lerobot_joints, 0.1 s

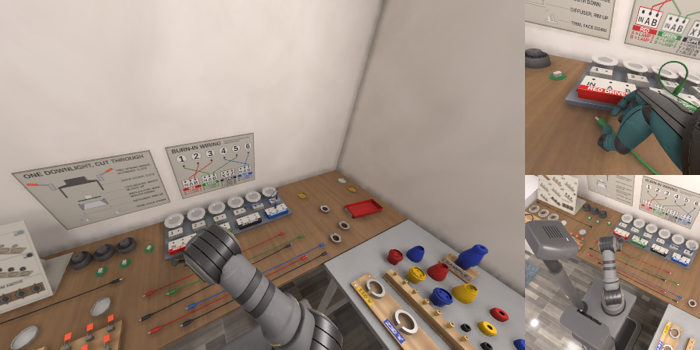R joints -38 49 -12 106 6 -21 56, 538 246 21, 17 52 -84, 95 -31 0, 11, tips 15 23 90, 15 56 91, 5 37 62. Torso joints 567. Base. Camera 20 123 756, 75 -34 -57, -42 -91 0
{"j1.pos": -37.5, "j2.pos": 48.9, "j3.pos": -12.4, "j4.pos": 106.1, "j5.pos": 5.9, "j6.pos": -20.9, "j7.pos": 56.3, "grip.pos": 14, "thumb_x.pos": 14.8, "thumb_y.pos": 22.9, "thumb_z.pos": 90.4, "index_x.pos": 14.6, "index_y.pos": 55.9, "index_z.pos": 91.3, "middle_x.pos": 5.5, "middle_y.pos": 36.9, "middle_z.pos": 61.9, "t1.pos": 566.6, "forward.pos": 0.0, "left.pos": 0.0, "turn_left.pos": 0.0}

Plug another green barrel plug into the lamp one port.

{"j1.pos": -53.3, "j2.pos": 52.4, "j3.pos": -25.3, "j4.pos": 104.7, "j5.pos": 28.7, "j6.pos": -15.9, "j7.pos": 54.4, "grip.pos": 14, "thumb_x.pos": 15.4, "thumb_y.pos": 22.6, "thumb_z.pos": 90.3, "index_x.pos": 14.4, "index_y.pos": 55.9, "index_z.pos": 91.0, "middle_x.pos": 5.5, "middle_y.pos": 36.9, "middle_z.pos": 62.0, "t1.pos": 566.6, "forward.pos": 0.0, "left.pos": -0.1, "turn_left.pos": 0.0}
